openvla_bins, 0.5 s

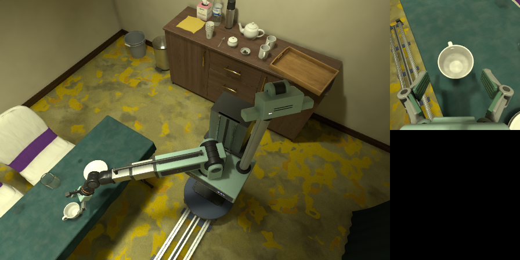R -671 424 1316, -60 70 38, -54 -71 45, 96. Base. Camera 2180, 0 -54 -84

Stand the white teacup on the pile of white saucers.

103 157 147 128 128 128 255 128 128 128
